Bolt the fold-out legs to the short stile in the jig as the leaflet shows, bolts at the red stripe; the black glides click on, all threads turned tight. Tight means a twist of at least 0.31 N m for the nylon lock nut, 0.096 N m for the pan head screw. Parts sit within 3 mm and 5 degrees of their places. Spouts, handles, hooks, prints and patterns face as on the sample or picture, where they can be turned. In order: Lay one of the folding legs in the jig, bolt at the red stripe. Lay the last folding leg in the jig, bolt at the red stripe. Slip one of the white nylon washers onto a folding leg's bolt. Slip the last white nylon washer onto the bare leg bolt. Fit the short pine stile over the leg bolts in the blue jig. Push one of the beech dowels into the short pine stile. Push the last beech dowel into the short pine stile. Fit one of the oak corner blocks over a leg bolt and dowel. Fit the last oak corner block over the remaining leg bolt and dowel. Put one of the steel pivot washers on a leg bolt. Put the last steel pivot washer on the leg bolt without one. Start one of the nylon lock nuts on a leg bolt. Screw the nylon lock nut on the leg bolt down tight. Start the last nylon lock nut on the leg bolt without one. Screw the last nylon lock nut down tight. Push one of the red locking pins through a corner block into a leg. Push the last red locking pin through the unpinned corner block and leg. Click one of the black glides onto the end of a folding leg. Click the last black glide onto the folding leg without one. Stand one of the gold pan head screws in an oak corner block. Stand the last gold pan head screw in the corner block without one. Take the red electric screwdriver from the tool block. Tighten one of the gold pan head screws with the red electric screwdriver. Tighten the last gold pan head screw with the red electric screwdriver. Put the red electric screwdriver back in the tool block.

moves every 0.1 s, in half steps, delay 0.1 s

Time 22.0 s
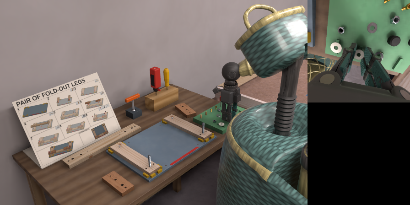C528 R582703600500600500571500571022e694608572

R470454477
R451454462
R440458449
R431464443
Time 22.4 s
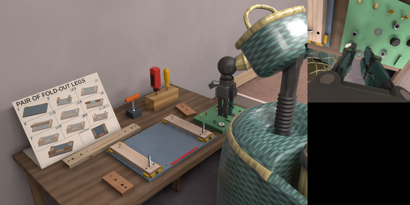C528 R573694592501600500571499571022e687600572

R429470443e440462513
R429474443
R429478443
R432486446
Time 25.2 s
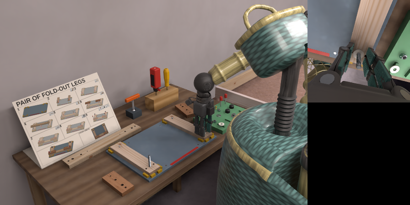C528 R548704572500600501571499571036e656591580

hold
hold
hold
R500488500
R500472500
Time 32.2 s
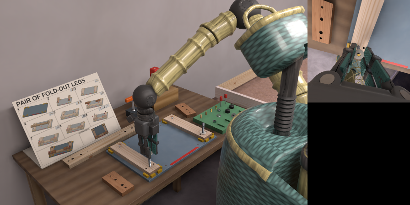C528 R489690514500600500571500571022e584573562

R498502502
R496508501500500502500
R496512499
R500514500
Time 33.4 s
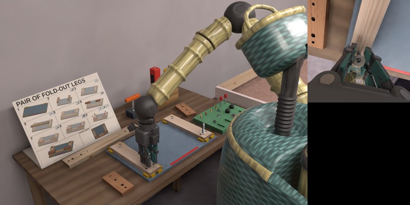C528 R489702514498600500571501571021e578578563

hold
R500502502500500500503
hold
hold
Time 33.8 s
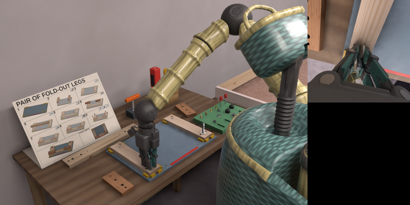C528 R489705514499600500571501571016e577579563

R500496500500500500522
R498492502
R495486505
R489484512
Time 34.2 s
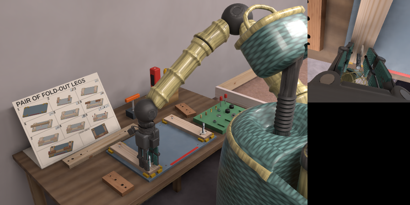C528 R488703515499600500571501571037e578579563

R484486517
R481488522
R482492527
R490494526
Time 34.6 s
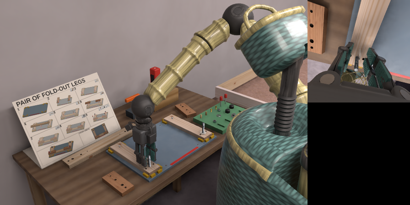C528 R485701519499600500571501571037e578580565

R499496524
R508498520
R511500515
R512502511
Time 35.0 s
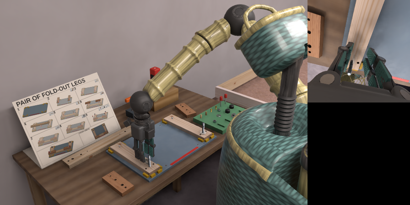C528 R485700524499600500571501570037e581580567

R508500508
R507498506
hold
hold
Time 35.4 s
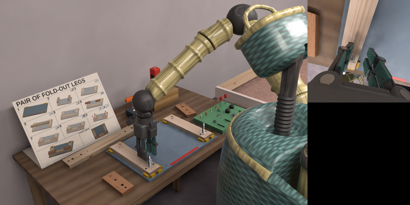C528 R487700526499600500571501570037e583580567

hold
hold
hold
R481490494503504503500
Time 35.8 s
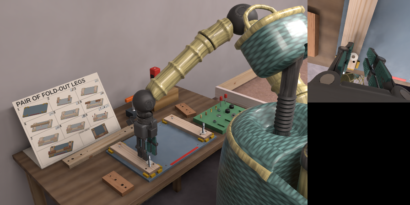C528 R487700526499600500571501570037e583580567

R460480487508510508500
R441474478516516512500
R432472474519520515500
R428468473523522517500
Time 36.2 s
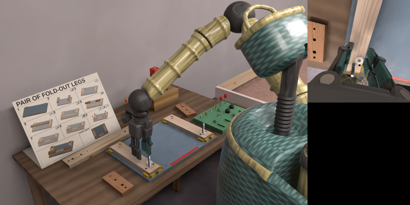C528 R478696522493599508577500564037e574573556

R434466475523522516500
R459460480522520513500
R489456487518520512500
R533466499520520513500
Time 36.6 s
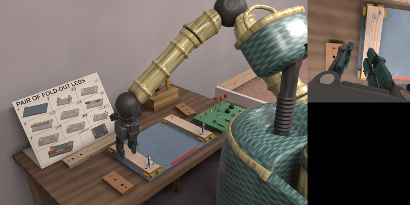C528 R466688518485596525586500551037e567561538

R565482511522520511500
R576502515524522510500
R574520517524524510500
R562538516525522508500
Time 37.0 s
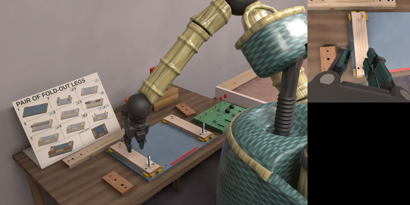C528 R479686520482589543593501537037e571548521

R546548513523518505500e455500445
R527548508516512502500e456524496
R511542505508508502500e464528514
R503524503502504500500e480516506
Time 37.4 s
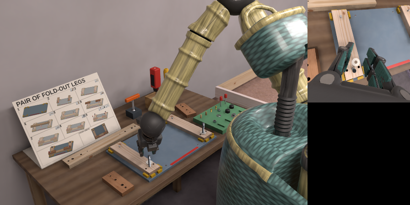C528 R488695522485581556596500526037e562551516

hold
hold
hold
R498510498
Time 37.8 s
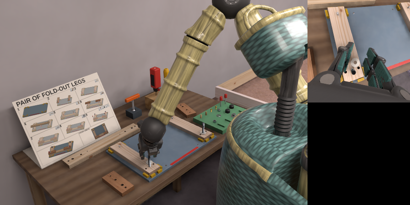C528 R488697522485581557597500525037e562551516

R499518494
R499522494e481516510
R500520498e486520526
R500514500e493520531
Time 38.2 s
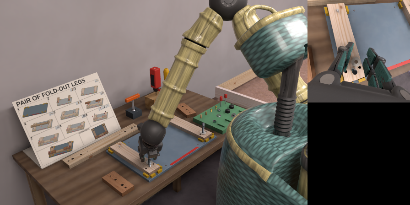C528 R488701521485581557597500525037e558554518

R500508500e499518531
Re500512518
hold
R500502500
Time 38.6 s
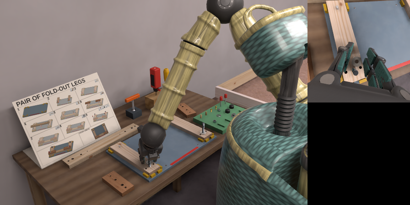C528 R488702521485581557597500525037e558557522

R500502500500500500482
hold
hold
hold
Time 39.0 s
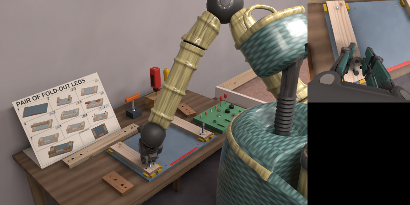C528 R488702521485581557597500525025e558557522

hold
R500502500500500498493
hold
R502502500500500500504
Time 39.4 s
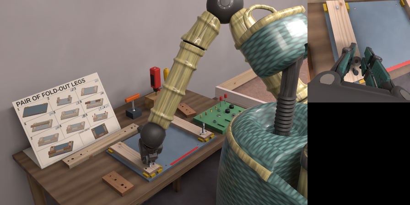C528 R488702521485581557597499525025e558557522

hold
hold
R500502502
hold
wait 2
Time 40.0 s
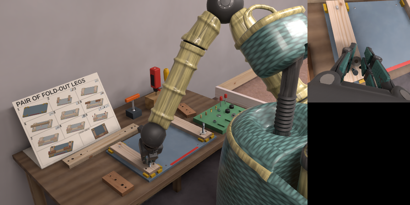C528 R488702522485581557597500526025e558557522

R500490500
R498476500
R492454498
R482438496
R461434489
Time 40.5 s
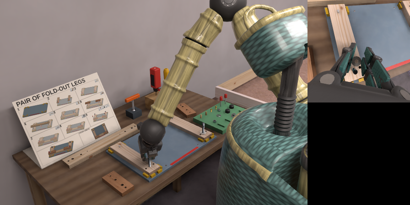C528 R487695521485581557597500526025e564553522

R438438484
R422450480
R421466476
R442486476
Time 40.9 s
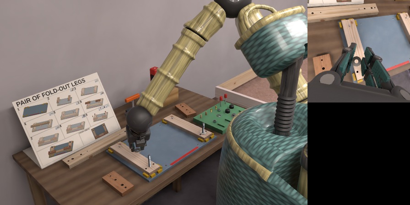C528 R473683518486581557597499525025e561553519

R472500479
R523510491
R566514501
R585514505
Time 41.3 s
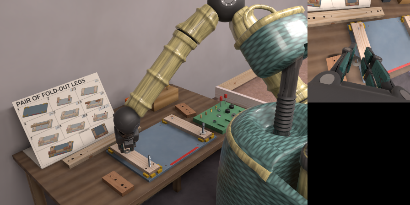C528 R472684515485581557597500525025e561552518

R583514507498500500500
R562514506
R542510505
R522506503
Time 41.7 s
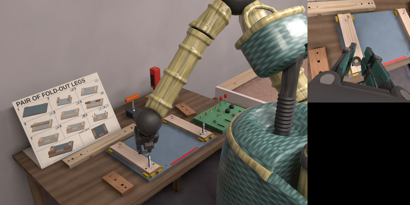C528 R487686516485581556597500526025e568549520

hold
hold
hold
R498502500
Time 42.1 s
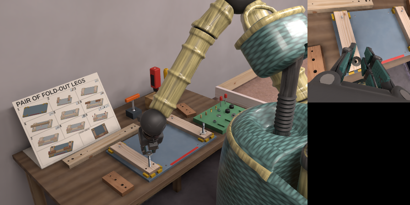C528 R489687516485581556597500526025e569549520

R497506497
R498508498
R500508498
R500508500
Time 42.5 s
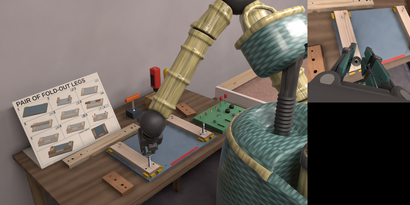C528 R488688516485581556597500526025e567550520

R500510500
R500518500
R500526500
R500528500
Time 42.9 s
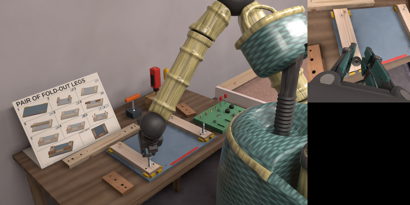C528 R488691516485581556597500526025e564551520

R500528500
R500528500
R500530500
R500530500
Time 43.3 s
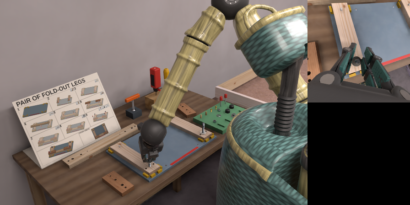C528 R488697516485581556597500526025e560554520

R500526500
R500514500
hold
hold
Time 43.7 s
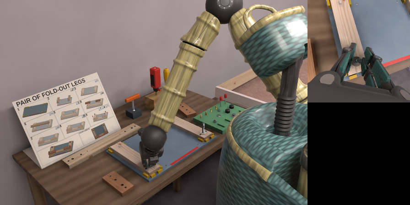C528 R488702516485581556597500526024e557556520

hold
R500500500500500500512
hold
hold
hold
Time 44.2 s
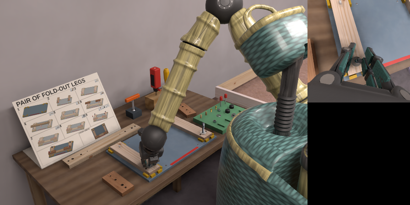C528 R488702516485581556597500526037e557556520

hold
hold
R500488500
R498474500498498500500
R495452505495482497500
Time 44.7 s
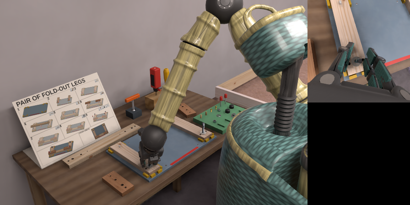C528 R488700516485581556597500526037e559555520

R491438514491464496531e586474546
R483438531487452495500e602486575
R473450545483446492500e599508598
R460466557484442490500e584532607
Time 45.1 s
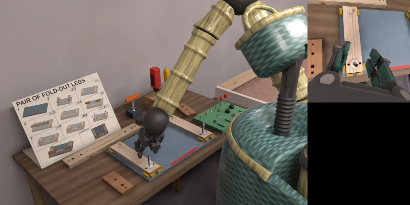C528 R485688521474586544586499551068e579552535

R454478559486440489500e566552607
R450488556489442487500
R446496555491442488500
R441504552491442488500
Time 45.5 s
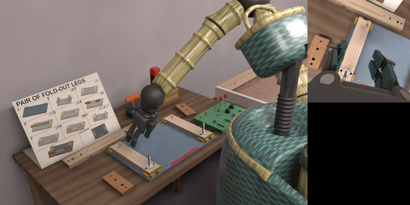C528 R475684533468592523557499582068e589566557

R437506549493442486500
R434508545495440485500
R433512540496440483500
R430516535498440483500
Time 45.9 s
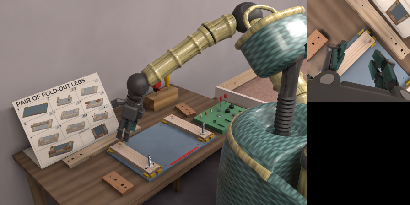C528 R462685543473596505517500599068e584587572

R429516533500440484500
R428516527504440484500
R427518522506440485500
R424522518507442485500
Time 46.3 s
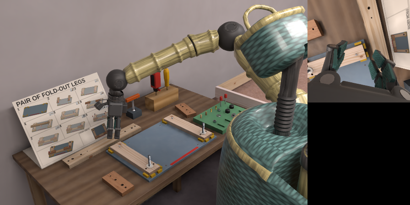C528 R447689550486599496473500596068e568603573

R425524516507442485500
R428524508509444488500
R435526506510450490500
R450526503510468494500
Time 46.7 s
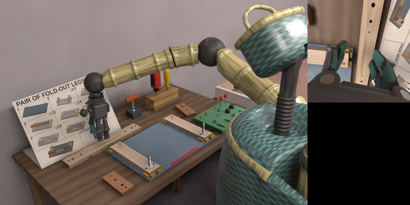C528 R431694553498600497436501577068e549615565

R465526500
R482518500
hold
hold
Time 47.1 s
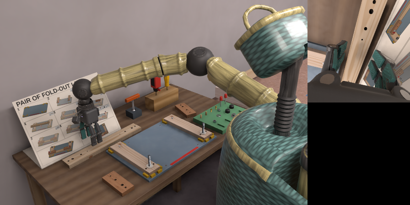C528 R425699553501600500429501571068e543619562

hold
hold
R500514500
R500530498
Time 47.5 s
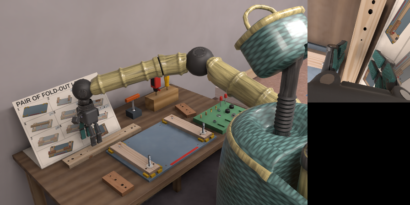C528 R425699553500600500429500571068e543619562

R500540498
R500538500
R502534500502500500500
R500532500
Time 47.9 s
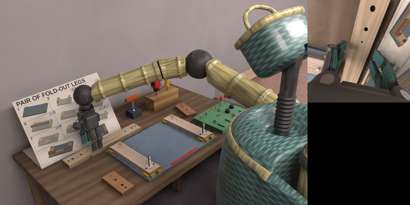C528 R425707553500600500429500571068e543623563

R500526500
R500518500
hold
hold
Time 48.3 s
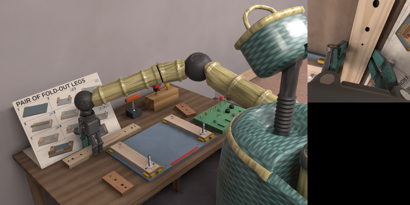C528 R425712553500600501429499571068e542625563

R500500500500500500473
hold
hold
hold
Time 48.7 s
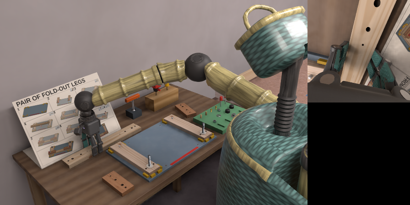C528 R425712553500600501429499571058e542625563

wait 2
R500488498
R502474498
R515450497e514462501
R530434493
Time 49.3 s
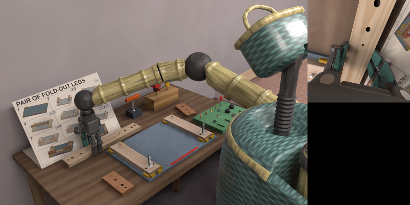C528 R425709553500600501429499571058e544621564

R555432486
R578442481
R592452476498500498500
R598460475
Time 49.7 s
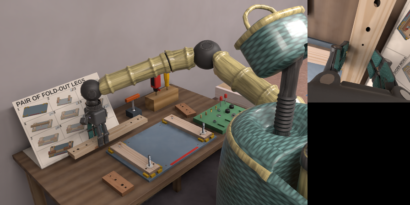C528 R438696550499600501429498571058e557609569

R600468474
R602472474
R602476474
R602478474
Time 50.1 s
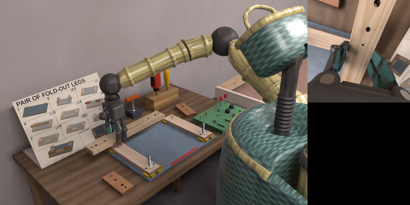C528 R460689545499600501430499571058e575600576

R602482474
R602486474
R598492475
R589498477498502498500
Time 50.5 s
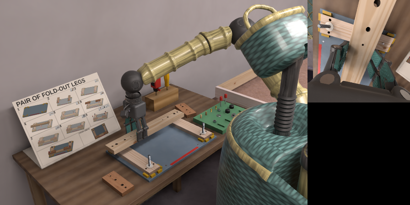C528 R481686539499600501429499571058e593594580

R566510482
R541516489
R517514496
hold
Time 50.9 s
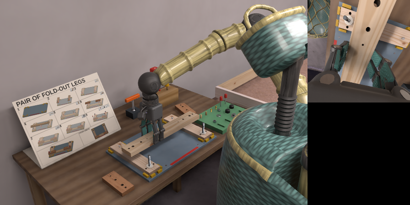C528 R494688536500600500430500571058e600593581

hold
hold
R518498494502500498500
R538500488
